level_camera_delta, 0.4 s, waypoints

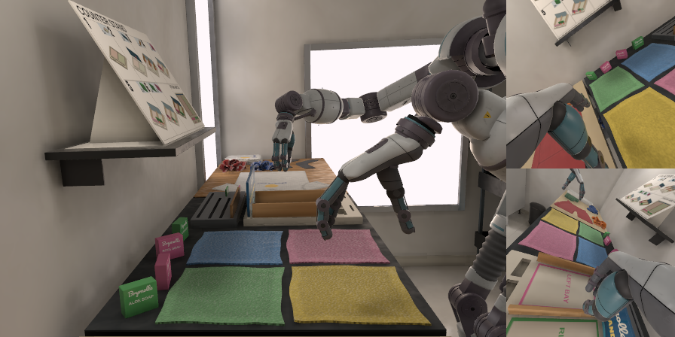R 107 260 1457, 0 100 0, -42 0 -91, 18, tips 21 39 153, 30 77 155, 6 77 154. L 193 238 686, 1 100 -1, 100 -1 -6, 119, tips 21 14 152, 30 -130 154, 6 -130 154. Base. Camera 434, -1 18 98, 100 4 0

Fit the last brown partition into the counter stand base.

R462469492502540499501t500499500i500500500m500500500 L500500500 B500500500
